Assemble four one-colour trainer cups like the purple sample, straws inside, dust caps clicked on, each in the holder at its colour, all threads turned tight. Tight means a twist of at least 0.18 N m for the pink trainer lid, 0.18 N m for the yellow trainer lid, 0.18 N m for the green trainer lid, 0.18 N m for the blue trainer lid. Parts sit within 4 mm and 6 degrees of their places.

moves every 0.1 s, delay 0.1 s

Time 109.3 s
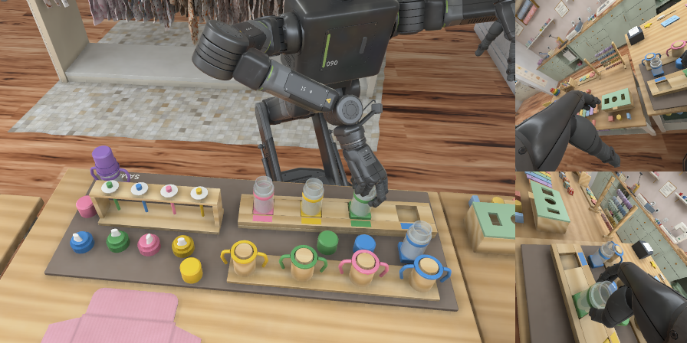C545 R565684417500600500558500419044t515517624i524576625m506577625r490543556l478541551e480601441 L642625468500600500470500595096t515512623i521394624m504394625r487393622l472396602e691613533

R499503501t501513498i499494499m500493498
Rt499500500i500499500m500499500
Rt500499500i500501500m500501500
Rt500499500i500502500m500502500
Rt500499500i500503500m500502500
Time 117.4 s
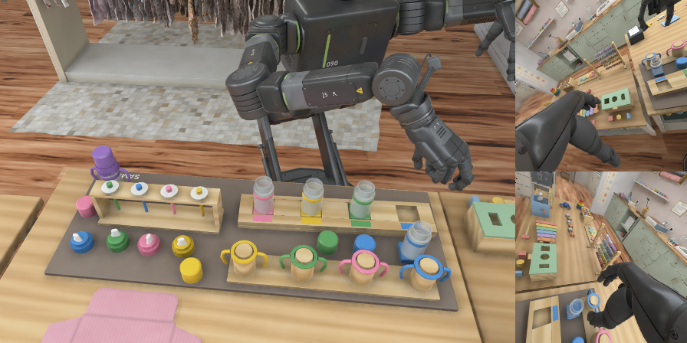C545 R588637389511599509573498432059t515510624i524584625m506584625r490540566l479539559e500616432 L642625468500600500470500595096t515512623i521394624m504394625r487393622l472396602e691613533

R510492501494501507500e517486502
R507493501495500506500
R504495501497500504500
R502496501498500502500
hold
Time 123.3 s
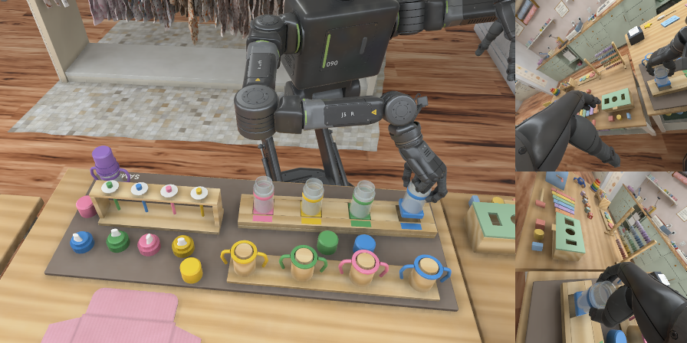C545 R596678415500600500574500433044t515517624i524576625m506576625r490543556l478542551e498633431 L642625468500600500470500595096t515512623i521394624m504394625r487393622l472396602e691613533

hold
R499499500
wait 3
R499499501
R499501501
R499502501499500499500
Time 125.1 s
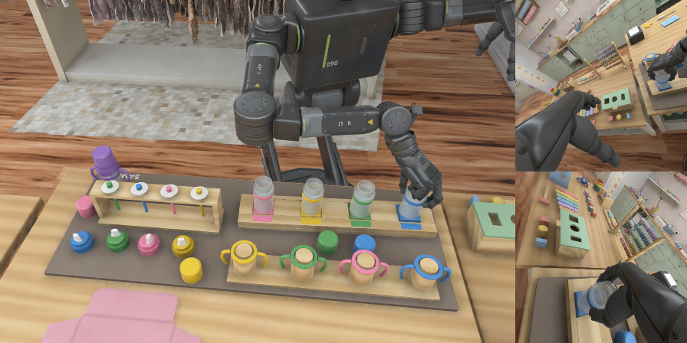C545 R596685415501600500575499434044t515517624i524576625m506576625r490543556l478542551e497638432 L642625468500600500470500595096t515512623i521394624m504394625r487393622l472396602e691613533

Rt499500500i500499500m500499500
Rt500499500i500501500m500501500
Rt500499500i500502500m500502500
Rt500499500i500502500m500502500
Rt500498500i500503500m500503500
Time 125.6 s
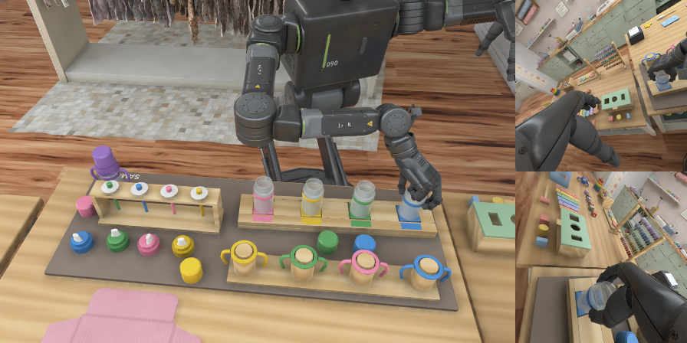C545 R596686415501600500575499434049t514514624i524578625m506579625r490543556l478542551e498638432 L642625468500600500470500595096t515512623i521394624m504394625r487393622l472396602e691613533

Rt500494500i500506500m500506500r500498503l500499503
Rt501495500m500504500r500499503
Rr500498506l501498506
Rr500500504l501499503
Rt500501500r500500502l500500503
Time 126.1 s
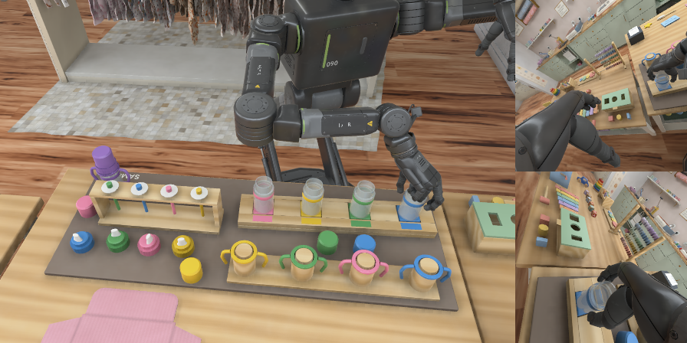C545 R596686415501600500575499434059t515509625i524584625m506584625r490541561l478540556e498638432 L642625468500600500470500595096t515512623i521394624m504394625r487393622l472396602e691613533

Rt500501500r500500502l500500502
Rr500500502
Rr500500502
Rr500500502l501500501
R499498500
R499491500r500499501
R499481500500501500500r500499501l500499501e500488499
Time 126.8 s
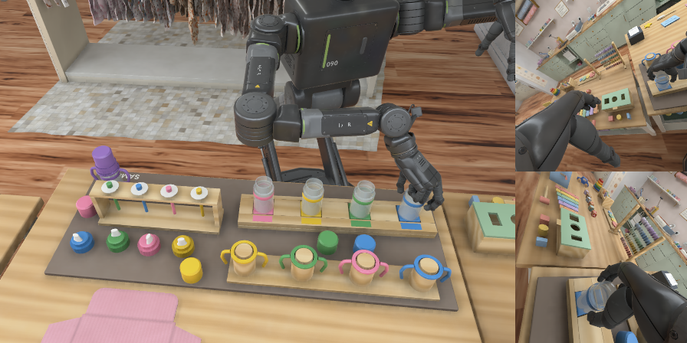C545 R596685415501600500575499434059t515510624i524584625m506584625r490541565l479540559e498638432 L642625468500600500470500595096t515512623i521394624m504394625r487393622l472396602e691613533

R498467497500505500500e502480499
R498458491500509500500t500497500i499503500m500503500e505475499
R497461477500512500500t500496500i499504500m500505500
R496472463500514500500
R494488451500515500500
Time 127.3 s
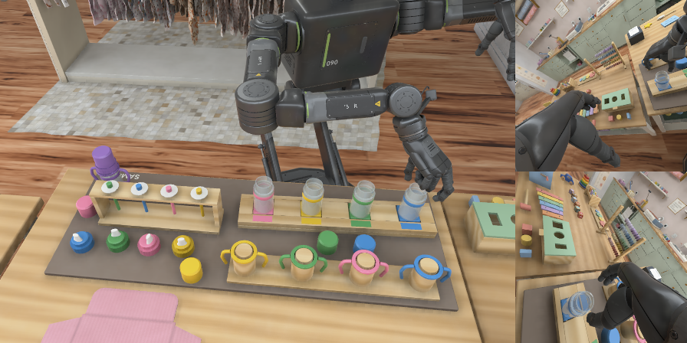C545 R596669409501600500566499424065t515507625i523587625m506587625r490540566l478539560e499629431 L642625468500600500470500595096t515512623i521394624m504394625r487393622l472396602e691613533

R494500446500516500500
R493510444499516501500
R494514446499516501500e520504500
R494519448499516500500e523505500
R494521452499515500500
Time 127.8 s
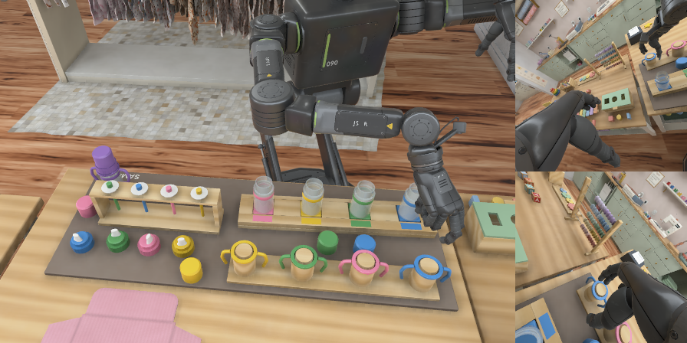C545 R593673379500600500540500408067t515506625i523588625m506588625r490540566l478539560e509629431 L642625468500600500470500595096t515512623i521394624m504394625r487393622l472396602e691613533

R495522466499512500500
R497520480499508500500
R498513492
R499506498
hold
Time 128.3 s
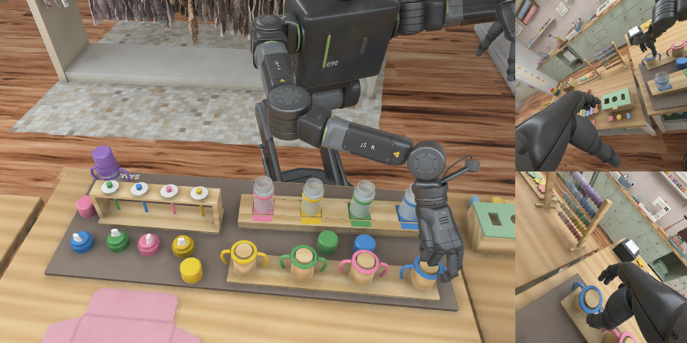C545 R592681368500600500528500404067t515506625i523588625m506588625r490540566l478539560e516633432 L642625468500600500470500595096t515512623i521394624m504394625r487393622l472396602e691613533

R499500501
hold
hold
hold
R499506501
R499513501
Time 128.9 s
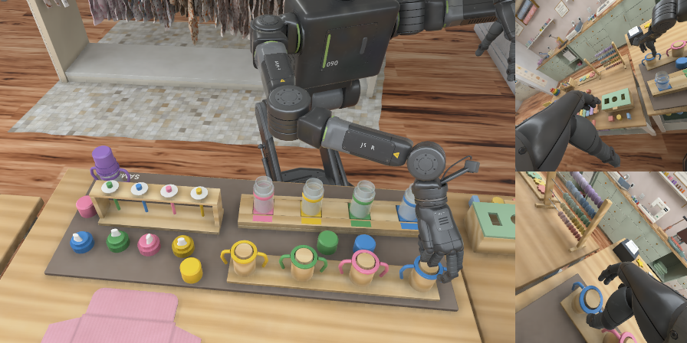C545 R592683368500600500528500404067t515506625i523588625m506588625r490540566l478539560e516634432 L642625468500600500470500595096t515512623i521394624m504394625r487393622l472396602e691613533

R498516501
R498514500t500503500i500497500m500497500
R498508500t500505500i500492500m500492500
R499503501i500495500m500490500
Rt500504500i500495500m500495500
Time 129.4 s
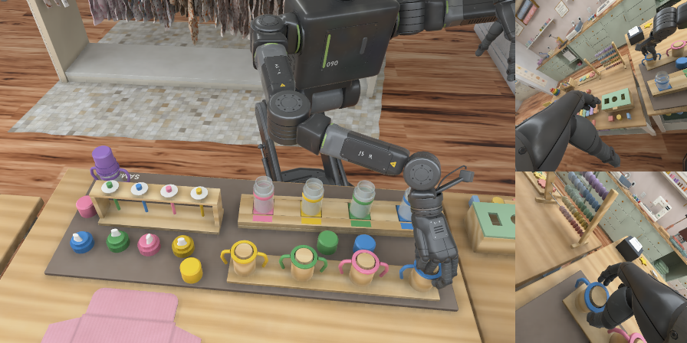C545 R592689368500600500528500404058t515509625i523583625m506583625r490540566l478539560e516637432 L642625468500600500470500595096t515512623i521394624m504394625r487393622l472396602e691613533

Rt499500500i501500500m501500500
Rt500515499i500493500m500494499r500500499l501500499
Rt502529495i499487498m500487497r500500497l501500497
R499499500t503539490i498481496m499481494
Rt503536491i498482497m499482495r500500497l501500497
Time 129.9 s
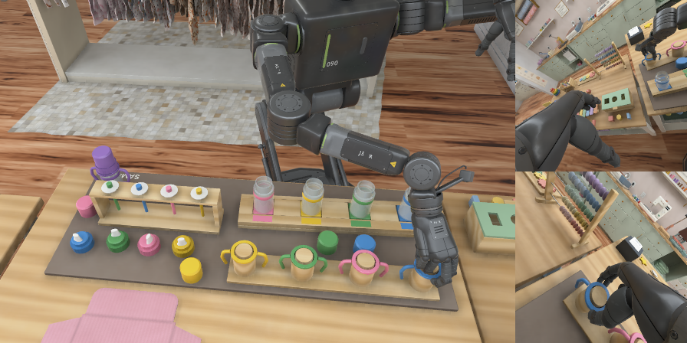C545 R592689368500600500528500404052t515513624i524580625m506581625r490540564l479539558e516637432 L642625468500600500470500595096t515512623i521394624m504394625r487393622l472396602e691613533

Rt503534492i498481497m500481495r500500497l501500497
R499496501t502529494i499484498m500484496
R499491501t502525495i499487498m500486497r500500497l500500498
R499482504499500500500t501520497i499489499m500489498l500500498
R499473509498500500500t501517498i499491499m500491499r500501497l500501498e495485498
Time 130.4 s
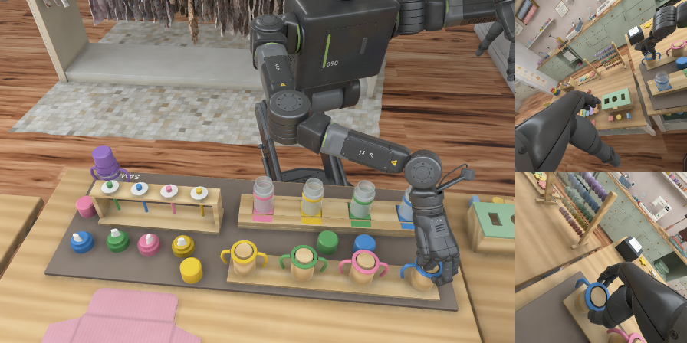C545 R592686369500600500528500404052t515512625i524580625m506580625r490540560l479539554e516636432 L642625468500600500470500595096t515512623i521394624m504394625r487393622l472396602e691613533

R500468520496500500500t501515498i499492499m500492498e489482498
R502469535495499500500t501513499i499493500m500492499r500501498l500501499e484483498
R503475548495499501500t501516498i499492499m500491498l500501499e484487499
R504481554495499501500t502520497i499490499m500490498r500501499e489489499
R504485555494499501500t502523496i499489498m500489497l500501499
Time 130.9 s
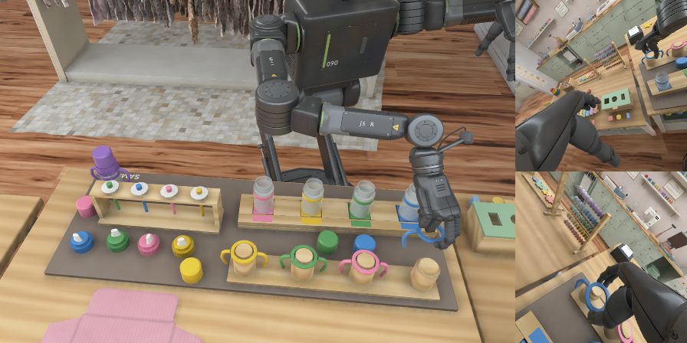C545 R594673384500600492529492405053t515511624i524579625m506580625r490541557l479541552e509629431 L642625468500600500470500595096t515512623i521394624m504394625r487393622l472396602e691613533

R504489556494499501500t502524496m500488497r499501499l500501499
R504492556495499501500r499501499
R505497556495498501500t501523497m500489498r500501499e509496501
R503504546496499500500e510499501
R502512529497499500500e508504500
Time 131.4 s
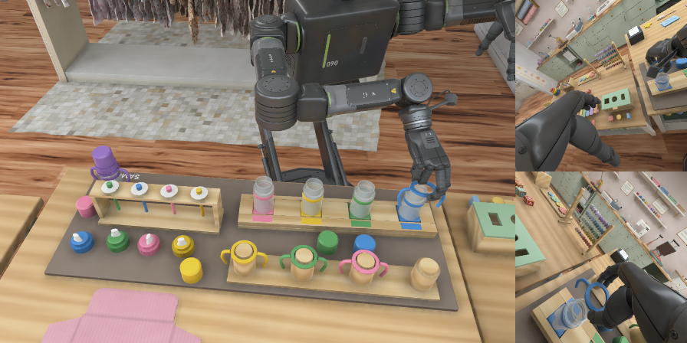C545 R596670413499598480531482407052t515512624i524579625m506580625r490542556l478542551e510626431 L642624468500600500470500595096t515512623i521394624m504394625r487393622l472396602e691613533

R500515515
R500509505t501521497i499490499
R499502501
hold
hold
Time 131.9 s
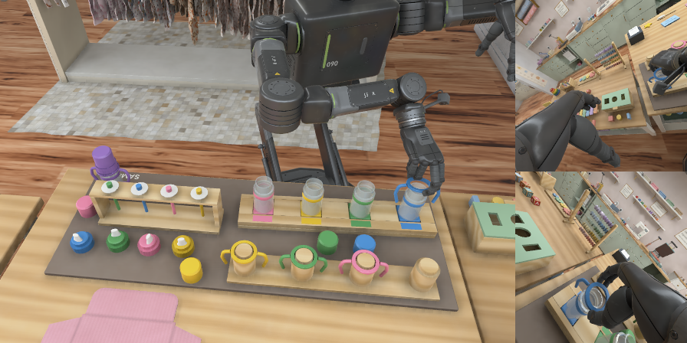C545 R596674416499598480532481407053t515512624i524579625m506580625r490542556l478542551e511628431 L642625468500600500470500595096t515512623i521394624m504394625r487393622l472396602e691613533

hold
R499499500499500500500
hold
hold
R499499501
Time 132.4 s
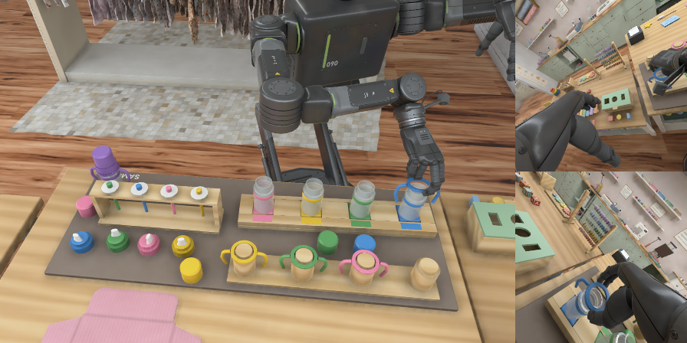C545 R597674416499598479532480407053t515512624i524579625m506580625r490542556l478542551e511628431 L642625468500600500470500595096t515512623i521394624m504394625r487393622l472396602e691613533

R499501501500499500500
R499503502
R499503501
R499503500
R499501498
R498501496
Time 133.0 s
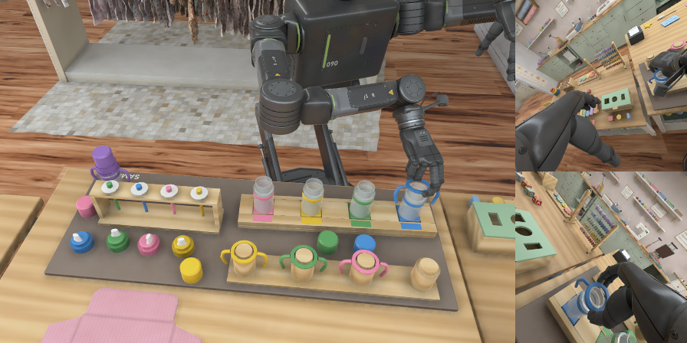C545 R597676416499598479533480408053t515512624i524579625m506580625r490542556l478542551e511629431 L642625468500600500470500595096t515512623i521394624m504394625r487393622l472396602e691613533

R498500497502500500500
R498501499504499500500
R499501499507500500500
R499502499509500499500
R499502499510500499500
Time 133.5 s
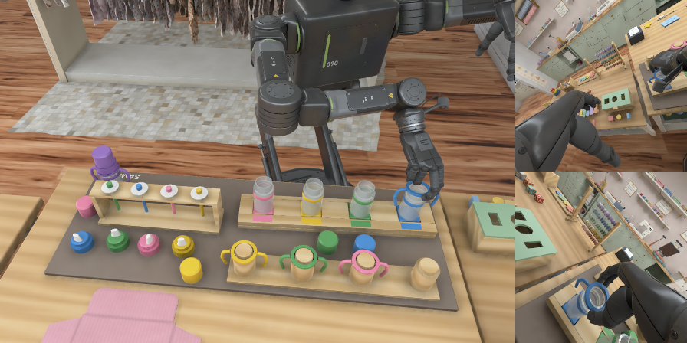C545 R596677415499599484533486407053t515512624i524579625m506580625r490542556l478542551e510630431 L642625468500600500470500595096t515512623i521394624m504394625r487393622l472396602e691613533

R499502500510500499500
R499502500508500499500
R499502500505500499500
R498504500
R498504501
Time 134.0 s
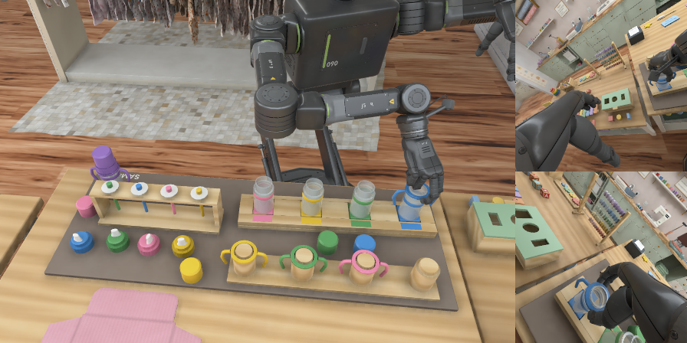C545 R597679415500600499533499406053t515512624i524579625m506580625r490542556l478542551e509632431 L642625468500600500470500595096t515512623i521394624m504394625r487393622l472396602e691613533

R499505501
R499504501t500515498i499492499m500492498
Rt500505500i500497500m500497500
Rt500499500i500501500m500501500
R499499500t500499500i500502500
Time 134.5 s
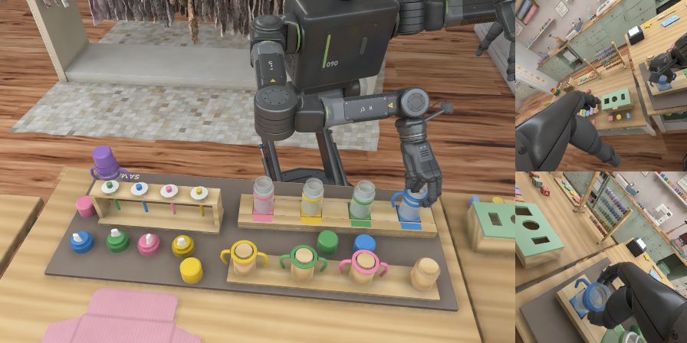C545 R597681415500600500533500406054t515511624i524579625m506580625r490542556l478542551e509633431 L642625468500600500470500595096t515512623i521394624m504394625r487393622l472396602e691613533

Rt500499500i500502500m500502500
Rt500498500i500502500m500502500
Rt500495500i500505500m500506500r500499502l500499501
Ri500506500m500506500r500497503
Rt500498500r500498506l500499504
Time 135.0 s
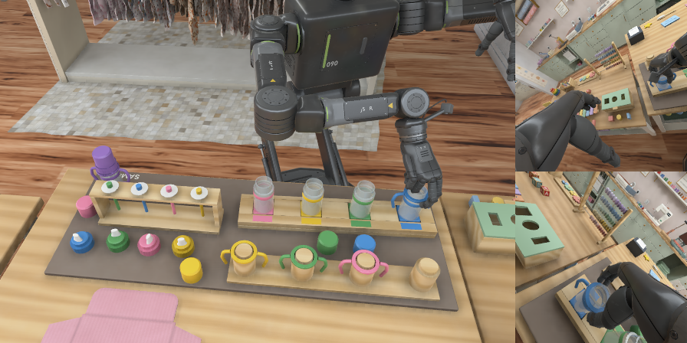C545 R597681415500600500533500406064t515506625i524585625m506585626r490542557l478541551e509633431 L642625468500600500470500595096t515512623i521394624m504394625r487393622l472396602e691613533

hold
Rr500500503l501499506
Rr500500502l501499504
Rr500500502l500500503
Rr500500502l500500502
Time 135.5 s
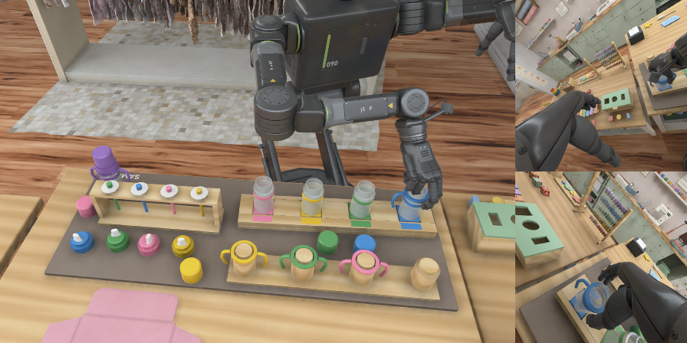C545 R597681415500600500533500406067t515505624i524588625m506588626r490540563l479539557e509633431 L642625468500600500470500595096t515512623i521394624m504394625r487393622l472396602e691613533

Rr500500502
Rr500500502
R498494501
R498486501e500490500
R491479496e493486500
R479474489e481485500
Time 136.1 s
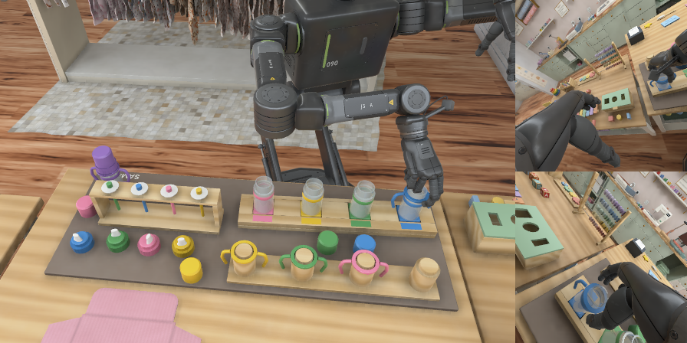C545 R596678415500600499533499406067t515505625i524588625m506588626r490540566l478539559e508632431 L642625468500600500470500595096t515512623i521394624m504394625r487393622l472396602e691613533

R466476482501501500500e468489501
R455484476e458494503
R449493473500501500500e453499506
R448499472e453502509
R448501472500501500500
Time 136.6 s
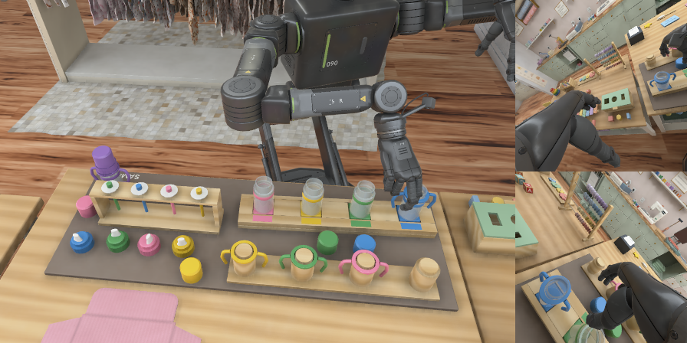C545 R577670404500600500532500405067t515505625i524588625m506588626r490540566l478539559e492627432 L642625468500600500470500595096t515512623i521394624m504394625r487393622l472396602e691613533

R448503473
R449506473500501500500
R448508472500501500500
R449508472500502500500e467503516
R449507472e470501516
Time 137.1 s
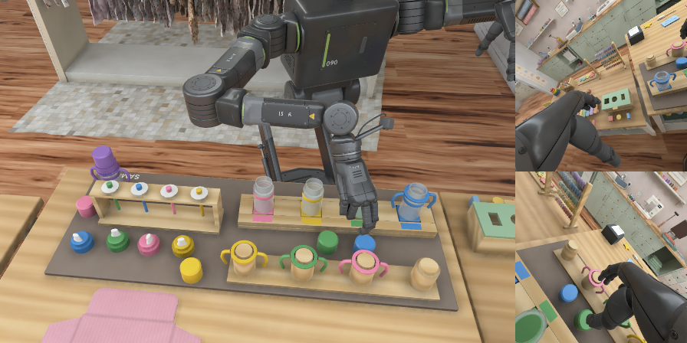C545 R548674388500600500530500405067t515505625i524588625m506588626r490540566l478539559e467630441 L642625468500600500470500595096t515512623i521394624m504394625r487393622l472396602e691613533

R449508473e473502516
R449510473500501500500e477504515
R458512478
R471514485499501500500
R485513493
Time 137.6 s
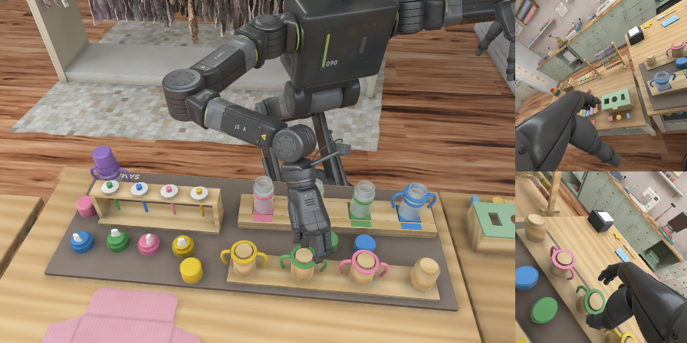C545 R526680376500600500528500404067t515505625i524588625m506588626r490540566l478539559e456632447 L642624468500600500470500595096t515512623i521394624m504394625r487393622l472396602e691613533

R494507498
R499502500
R500500501
hold
hold
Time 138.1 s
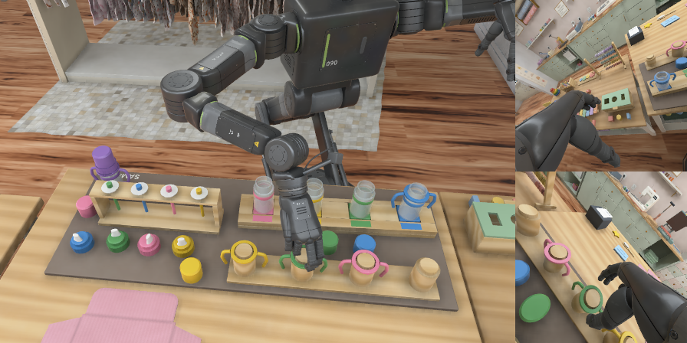C545 R525682375500600500528500404067t515505625i524588625m506588626r490540566l478539559e456633448 L642625468500600500470500595096t515512623i521394624m504394625r487393622l472396602e691613533

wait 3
R501498501
hold
hold
R500499501
hold
hold
R500506501
R499513501
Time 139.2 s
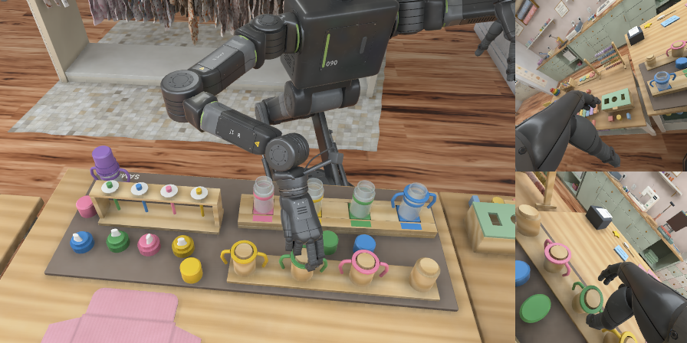C545 R525682375500600500528500404067t515505625i524588625m506588626r490540566l478539559e456633448 L642625468500600500470500595096t515512623i521394624m504394625r487393622l472396602e691613533

R499516501
R499513500t500502500i500497500m500497500
R500508501t500508500i500495500m500492500
R500503501t500510500i500495500m500495500
Rt500504500i500495500m500495500
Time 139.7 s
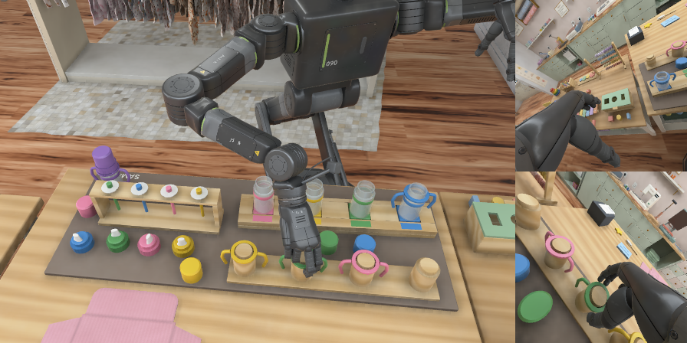C545 R525689375500600500528500404058t515510625i524584625m506583626r490540566l478539559e456636448 L642625468500600500470500595096t515512623i521394624m504394625r487393622l472396602e691613533

Rt500498500i500495500m500499500
Rt500505500i499497500m500497499
Rt501522497i499492499m500491498r500501498l501500498
Rt503537492i499486498m500484496r500500497
R500495501t503539489i499482497m500482495l501500497
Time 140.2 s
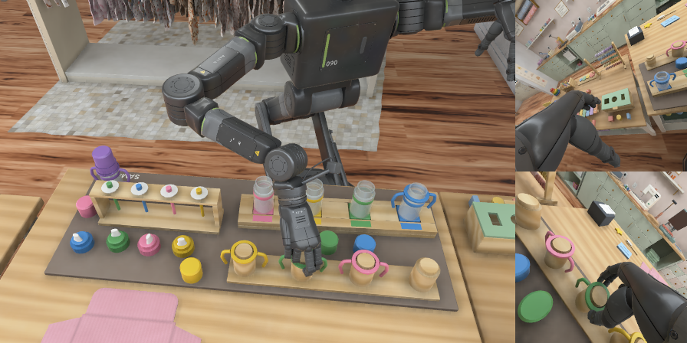C545 R525689375500600500528500404053t515513624i524581625m506581625r490540565l479540558e456636448 L642625468500600500470500595096t515512623i521394624m504394625r487393622l472396602e691613533

R500490501t503537490i498481497m500480495r500500497
R501479502t502533492i498483497m500481495r500500497l500500498
R502467503499500500500t502528494i498485498m500484497r500500497l500500498
R507456509497500500500t501523496i499488499m500487498r500500497l500500498e499483500
R514452517496499501500t501518497i499491499m500490498l500501498
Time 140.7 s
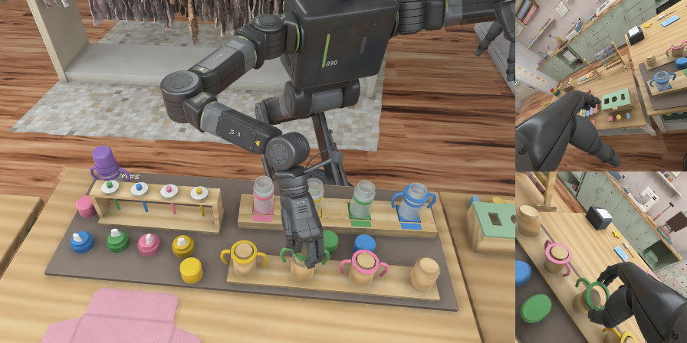C545 R526679375500600499528499404052t515514625i524580625m506581625r491540560l479540555e456634448 L642625468500600500470500595096t515512623i521394624m504394625r487393622l472396602e691613533

R522455526496499501500t501514498i499493499m500492498r500501497l500501498
R530463533496499500500t500511499i499494500m500493499l500501498
R535471538496500500500t501513499m500492499r499501498l500501498
R538478542496500501500t501519497i499491499m500489498r499501499
R539483543496499501500t501524496i499489499m500488497r499502499l500501499e521488487
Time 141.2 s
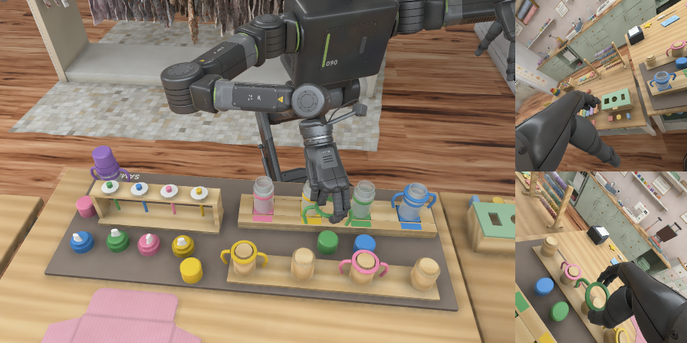C545 R541660392499600490529491405053t515512625i524580626m506581626r490541557l478541551e460626445 L642625468500600500470500595096t515512623i521394624m504394625r487393622l472396602e691613533

R539486543497499500500m500488497e524487486
R539492544497499500500e530491484
R540501544496499500500t502523496e535494483
R535516538496499501500
R526533530496499501500
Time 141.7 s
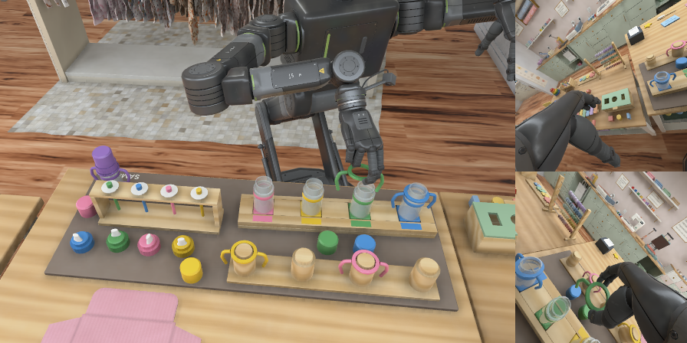C545 R561658413499599483530484406052t515513624i524580626m506580625r490543556l478542551e475622437 L642624468500600500470500595096t515512623i521394624m504394625r487393622l472396602e691613533

R516541520497499500500t501522497i499490499
R507535510
R502523504499500500500
R499513502t501521497i499491499m500489498
hold
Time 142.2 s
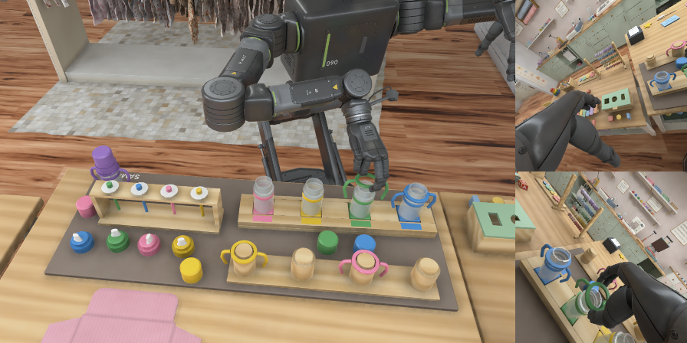C545 R566674419498598480531481407052t515513625i524580626m506580625r490543556l478542551e481631435 L642625468500600500470500595096t515512623i521394624m504394625r487393622l472396602e691613533

R499500500t501520497m500490498
hold
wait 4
R498499501
hold
hold
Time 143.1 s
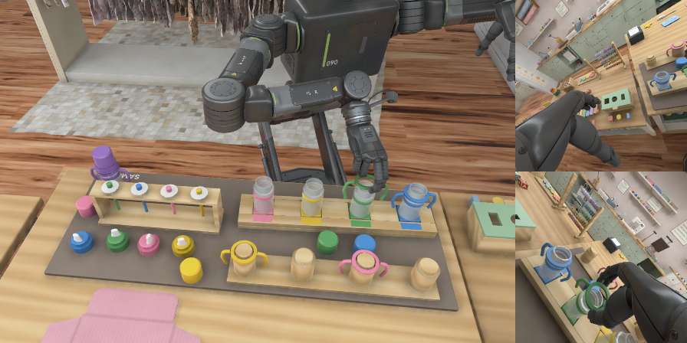C545 R565674418498598480531481407053t515513624i524580626m506581626r490543556l478542551e480631435 L642625468500600500470500595096t515512623i521394624m504394625r487393622l472396602e691613533

R499499500
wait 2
R499500501
R500502501499499500500
R500504501
R500504501500499500500
R499503500
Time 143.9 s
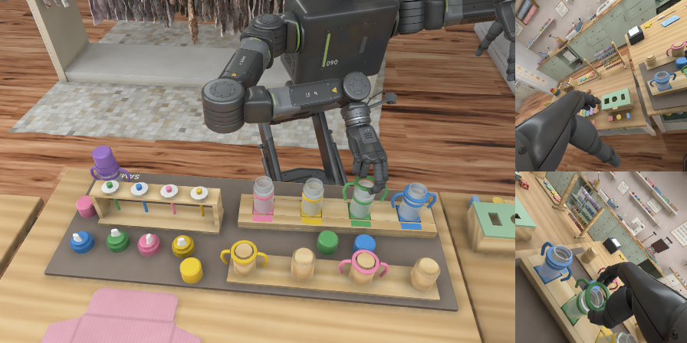C545 R565675418499598479532481407053t515513624i524580626m506581626r490543556l478542551e480631435 L642625468500600500470500595096t515512623i521394624m504394625r487393622l472396602e691613533

R498501497e498497500
R498500496501500500500
R499500497503500499500
R499501499505500499500
R499502500507500499500t502520497
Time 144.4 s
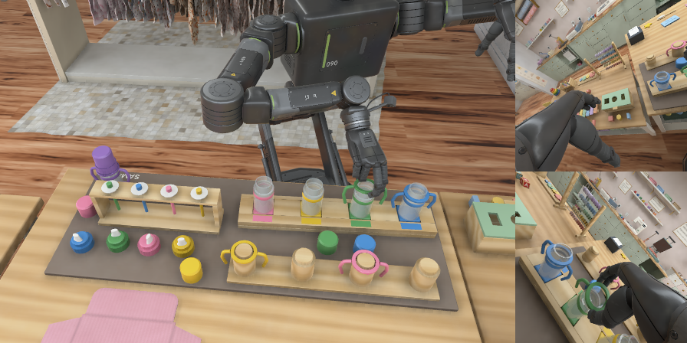C545 R565677417499598482532483407053t515513624i524580626m506581626r490543556l478542551e479631435 L642625468500600500470500595096t515512623i521394624m504394625r487393622l472396602e691613533

R499501500509500499500
R499501499511500499500
R499502499510500499500
R499503500507500500500
R499504501
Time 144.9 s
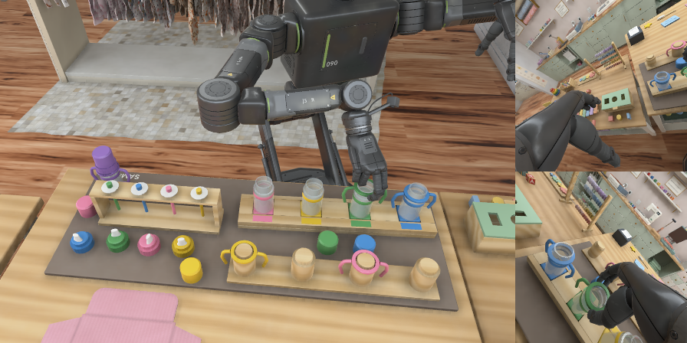C545 R565678417500600498532498405053t516513625i524580626m506581626r490543556l478542551e477632436 L642625468500600500470500595096t515512623i521394624m504394625r487393622l472396602e691613533

R500504501501500500500
R500504501
R499504501
R499503501t501511499i499495499m500495499
Rt499500500i500499500m500499500
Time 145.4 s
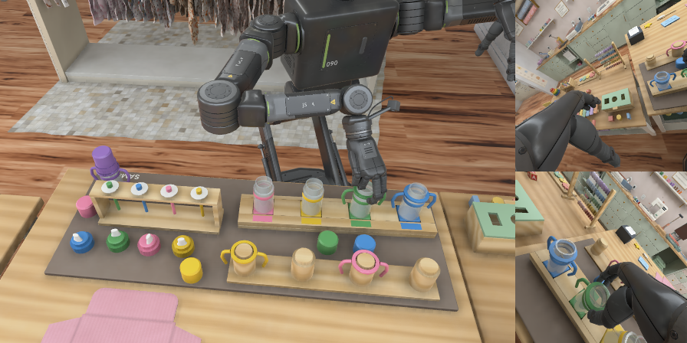C545 R565681417500600500532500405053t516513625i524580626m506581626r490543556l478542551e478633436 L642625468500600500470500595096t515512623i521394624m504394625r487393622l472396602e691613533

R499500501t500499500i500501500m500501500
Rt500499500i500502500m500502500
Rt500499500i500502500m500502500
Rt500498500i500503500m500503500
Rt500494500i500506500m500506500r500500503l501498502
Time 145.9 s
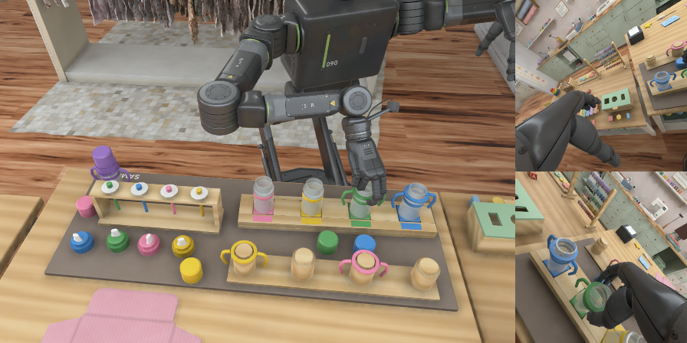C545 R565681417500600500532500405057t516510625i524582625m506583626r490543556l478542551e478633436 L642625468500600500470500595096t515512623i521394624m504394625r487393622l472396602e691613533

Rt500495500m500505500r500499504l500499503
Rt499497500i499503500r500498507l501498506
Rt499500500l500499504
Rr500501503
Rr500500502l500500502
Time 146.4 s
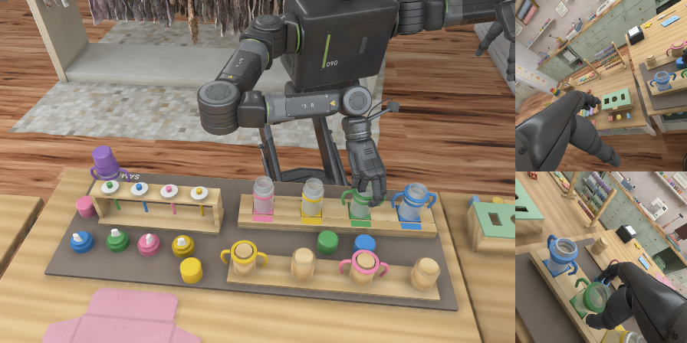C545 R565681417500600500532500405068t515505625i524588626m506588626r490541563l478540557e478633436 L642625468500600500470500595096t515512623i521394624m504394625r487393622l472396602e691613533

Rr500500502l501499502
Rr500499502l500500502
Rl500500501
R499498501
R499492501
R499485499
R498476492
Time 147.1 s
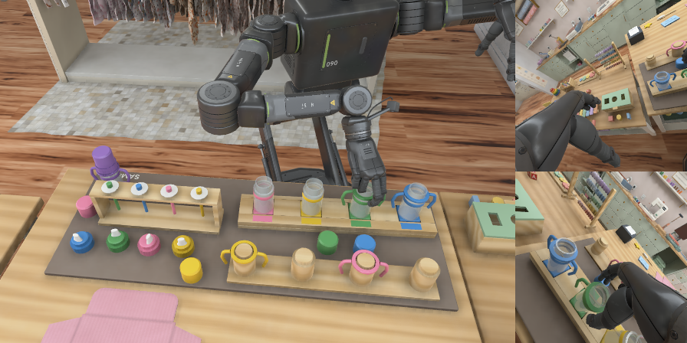C545 R565680417500600500532500405068t515505625i524588626m506588626r490540566l478539559e478632436 L642625468500600500470500595096t515512623i521394624m504394625r487393622l472396602e691613533

R497471482500501500500e497484501
R495476468e497486501
R493485457500501500500e497493501
R491496451500501500500e499500500
R491501450e503502499
